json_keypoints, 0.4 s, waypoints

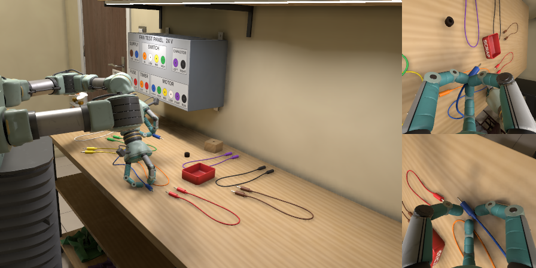R 510 -92 12, 16 -58 -80, -22 77 -60, 25, tips 0 -20 133, 18 10 133, -17 10 133. L 590 124 108, 39 -55 -74, 50 -55 67, 1, tips 0 6 129, 9 -4 133, -9 -4 132. Base. Camera 240 -1091 533, 39 86 -31, 92 -40 5
{"right": {"points": [490.5, -22.4, 107.4, 514.7, -109.3, 25.2, 504.9, -75.1, -1.7], "thumb": [0.0, -20.2, 132.7], "index": [17.6, 10.3, 133.1], "middle": [-17.5, 10.3, 133.2]}, "left": {"points": [542.9, 190.6, 196.0, 594.9, 118.4, 114.7, 584.4, 130.0, 100.5], "thumb": [0.0, 6.0, 129.4], "index": [9.0, -3.7, 132.7], "middle": [-9.1, -4.1, 132.4]}, "base": [0.0, 0.0, 0.000]}

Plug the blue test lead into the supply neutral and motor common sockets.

{"right": {"points": [491.7, -24.4, 103.2, 514.2, -105.3, 16.3, 507.9, -83.2, -1.1], "thumb": [0.0, -11.8, 132.7], "index": [10.3, 6.2, 132.4], "middle": [-10.3, 5.8, 132.2]}, "left": {"points": [542.9, 190.7, 195.7, 594.6, 118.9, 114.1, 584.6, 129.8, 100.6], "thumb": [0.0, 0.8, 126.6], "index": [-5.1, 3.1, 121.5], "middle": [3.8, 1.9, 122.2]}, "base": [0.0, 0.1, 0.000]}
